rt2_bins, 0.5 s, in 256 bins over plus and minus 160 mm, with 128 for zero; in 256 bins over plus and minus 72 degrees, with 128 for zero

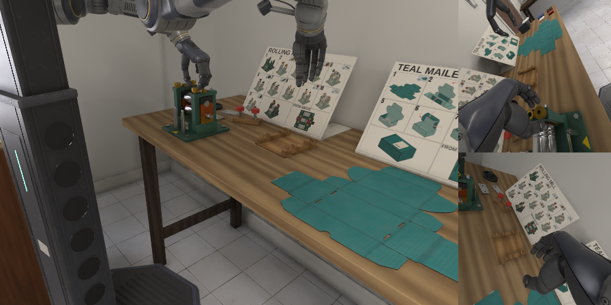R 375 -374 247, 0 0 -100, 94 35 0, 44, tips 15 17 124, 22 76 126, 4 76 126, -13 76 121, -27 78 109. L 379 -6 185, 1 0 -100, -9 100 0, 31, tips 15 -24 124, 24 -70 125, 7 -69 125, -10 -41 64, -22 -40 58. Base. Camera -405 -717 411, 74 54 -41, 59 -81 0

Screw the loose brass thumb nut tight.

0 128 128 128 128 128 128 139 128 128 128 128 128 128 128 128 128 128 128 128 128 128 128 127 128 128 128 128 187 174 128 128 128 128 128 128 128 128 128 128 129 130 129 129 130 128 128 128
